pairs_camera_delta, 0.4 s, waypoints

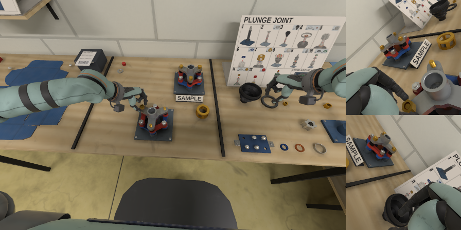R 341 -64 477, 0 52 86, -29 -82 49, 12, tips 12 22 105, 13 57 105, 6 36 62. L -121 -35 540, 19 61 77, -55 72 -43, 13, tips 13 -21 105, 13 -57 105, 5 -36 62. Base. Camera 541, -1 -52 -86

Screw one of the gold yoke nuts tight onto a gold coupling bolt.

R: position x=+0 y=+0 z=+0 rotation rx=-0.1 ry=-0.2 rz=-0.6 grip=-1 thumb thumb_x=+1 thumb_y=+1 thumb_z=+0 index index_x=+0 index_y=+0 index_z=+0 middle middle_x=+0 middle_y=+0 middle_z=+0 | L: position x=-4 y=-2 z=+1 rotation rx=+6.7 ry=-8.8 rz=+5.2 grip=+1 thumb thumb_x=+0 thumb_y=+0 thumb_z=+0 index index_x=+0 index_y=+0 index_z=+0 middle middle_x=+0 middle_y=+0 middle_z=+0 | base forward=+0 left=+0 turn_left=+0.0
